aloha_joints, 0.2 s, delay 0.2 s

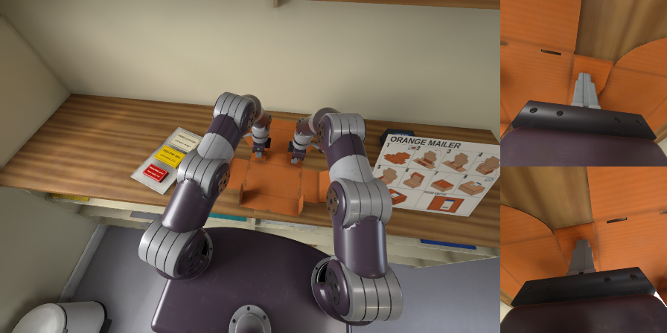R joints -12 62 9 69 0 39 -79, 554 -82 26, 1 1 -100, -100 -2 -1, 0. L joints -12 68 -5 79 0 37 -76, 551 84 28, 0 0 -100, 100 2 0, 0. Torso joints 763. Base. Head 12 58. Camera 13 14 785, 52 11 -85, 21 -98 0
[-0.211, 1.187, -0.082, 1.378, -0.003, 0.653, -1.333, 0.00, -0.212, 1.082, 0.164, 1.209, 0.007, 0.674, -1.382, 0.00, 0.763, 0.000, 0.000, 0.000, 0.207, 1.006]

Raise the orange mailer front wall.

[-0.218, 0.954, -0.070, 1.570, -0.003, 0.679, -1.327, 0.00, -0.271, 0.850, 0.190, 1.395, 0.006, 0.697, -1.323, 0.43, 0.763, 0.000, 0.000, 0.000, 0.207, 1.006]
